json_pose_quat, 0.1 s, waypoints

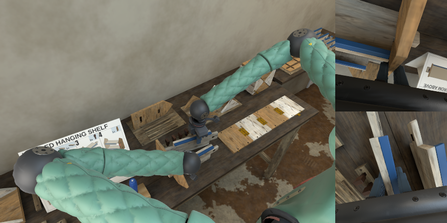R 641 -80 90, -1 0 -100, -98 21 1, 25. L 605 101 104, 65 -1 -76, 1 100 -1, 12. Base. Camera 97 416 1045, 59 -36 -72, -54 -84 -3
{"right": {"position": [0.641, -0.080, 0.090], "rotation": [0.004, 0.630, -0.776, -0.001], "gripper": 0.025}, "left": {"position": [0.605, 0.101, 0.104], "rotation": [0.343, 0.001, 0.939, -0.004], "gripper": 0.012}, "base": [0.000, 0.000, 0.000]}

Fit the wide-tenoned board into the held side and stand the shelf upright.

{"right": {"position": [0.641, -0.075, 0.091], "rotation": [0.003, 0.630, -0.776, -0.002], "gripper": 0.000}, "left": {"position": [0.604, 0.101, 0.105], "rotation": [0.344, -0.003, 0.939, 0.000], "gripper": 0.000}, "base": [0.000, -0.001, 0.000]}
